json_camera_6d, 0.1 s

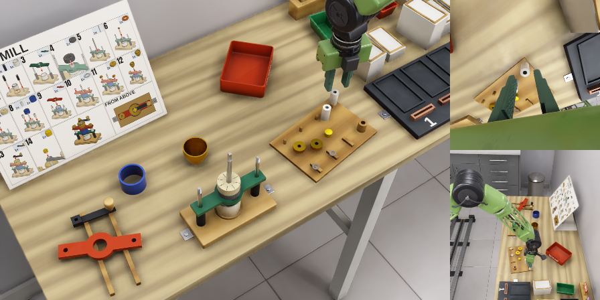R 264 -150 1419, 0 61 79, 95 -24 19, 33. Base. Camera 1099, 1 -61 -79
{"arm": {"position": [0.264, -0.150, 1.419], "rotation": [-0.308, -0.755, 0.579, 0.951, -0.243, 0.189], "gripper": 0.033}, "base": [0.000, 0.000, 0.000]}

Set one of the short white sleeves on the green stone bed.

{"arm": {"position": [0.264, -0.147, 1.423], "rotation": [-0.308, -0.755, 0.579, 0.951, -0.243, 0.190], "gripper": 0.033}, "base": [0.000, 0.000, 0.000]}
